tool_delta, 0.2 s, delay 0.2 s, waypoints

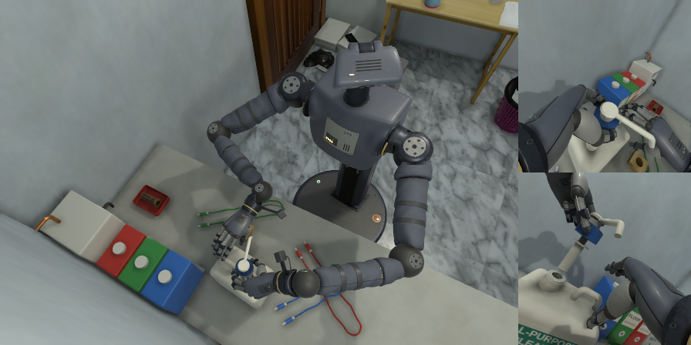R -223 1144 343, -40 73 -55, -43 -68 -59, 96, tips 15 -12 123, 21 104 125, 4 106 125, -12 107 122, -28 104 102. L -167 1062 260, -47 61 64, 81 2 58, 46, tips 15 -15 125, 23 -76 125, 6 -77 125, -10 -43 56, -22 -42 51. Base. Camera 2147, -10 87 48, 99 11 0

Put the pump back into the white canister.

R501501499500500500479t500516502i500488501m500487500r500488500l500491505 L488500509500500500485t503473494i500512498m501513496r500501500l500500500 B500500500
